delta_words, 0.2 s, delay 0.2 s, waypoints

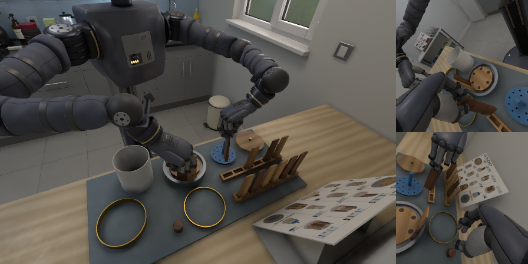R -36 428 323, 0 100 0, 100 0 -8, 18, tips 15 31 125, 24 63 126, 7 63 125, -10 40 66, -21 39 60. L 125 427 468, -1 99 -16, 100 2 7, 3, tips 15 -37 124, 24 -54 126, 6 -55 126, -10 -43 56, -22 -41 51. Base. Camera 1530, 3 67 74, 100 -5 0

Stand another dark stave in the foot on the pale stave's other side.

R left 1 away 1 tipaway 0 close 1t500500500i500499500m500500500l500500500 L left 56 down 15 near 40 cw 32 close 3t501491497i499505498m500505498r500500500l501501500 B500500500
